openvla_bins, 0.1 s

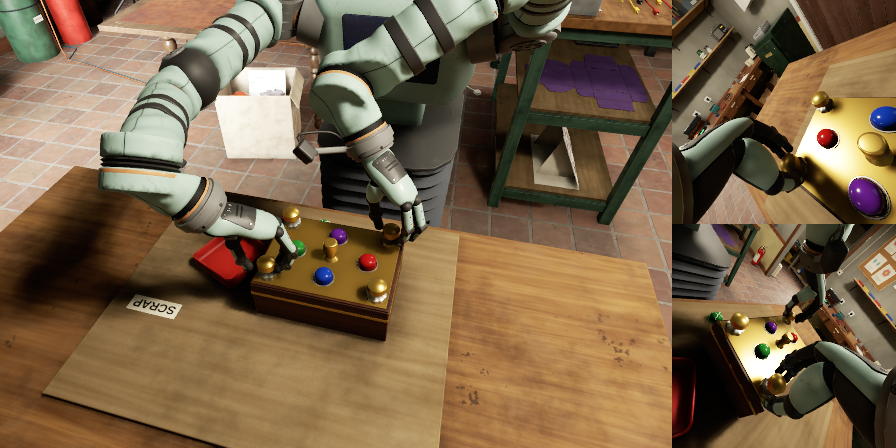R -96 51 581, 3 71 71, 100 -6 2, 28, tips 12 19 104, 20 60 105, 5 59 105. L 77 8 620, 1 71 70, -76 -45 47, 27, tips 12 -20 104, 20 -59 105, 5 -60 106. Base. Camera 558, -2 -71 -70

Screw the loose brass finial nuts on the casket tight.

128 128 128 128 128 128 88 128 128 128 128 128 128 128 128 128 128 128 128 128 128 128 86 128 128 128 128 128 128 128 128 128 128 128 128
